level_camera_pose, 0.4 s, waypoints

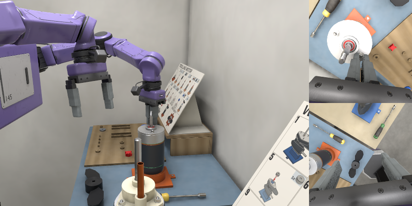R -163 200 686, 13 98 -12, -66 0 -75, 94. L -9 321 929, 0 100 0, -66 0 75, 10. Base. Camera 535, 0 26 97, 100 0 0
R459550421513598488434500425094 L498580482500600500434500575010 B500500500

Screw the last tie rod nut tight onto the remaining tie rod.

L496580483500600500401500516025
